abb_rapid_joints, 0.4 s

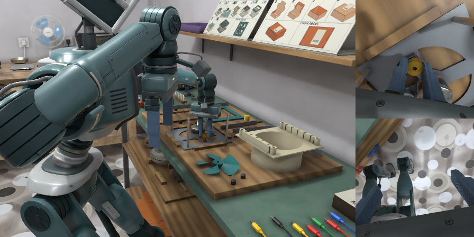R joints 113 68 -75 127 -60 112 -115, 300 -268 1099, 0 0 -100, 0 -100 0, 110. L joints 40 74 -46 128 -102 93 -54, 338 311 867, 0 -1 -100, -98 21 0, 22. Torso joints 352. Base. Camera 441 -858 1333, -17 93 -33, 98 18 1
T_ROB_R: MoveAbsJ [113.0,68.3,-75.5,126.5,-59.9,112.4,-114.5], vmax, fine, tool0;
T_ROB_R: g_MoveTo 110.0;
T_ROB_L: MoveAbsJ [40.4,74.3,-46.5,127.9,-102.2,93.1,-53.7], vmax, fine, tool0;
T_ROB_L: g_MoveTo 22.3;
Set_torso [352.1];
Set_base [0.0,0.0,0.0];

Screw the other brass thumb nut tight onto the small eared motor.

T_ROB_R: MoveAbsJ [113.0,68.2,-75.5,126.5,-59.9,112.4,-114.4], vmax, fine, tool0;
T_ROB_L: MoveAbsJ [40.5,74.6,-46.7,128.2,-102.6,93.0,-61.1], vmax, fine, tool0;
T_ROB_L: g_MoveTo 0.4;
Set_base [0.1,-0.1,0.0];
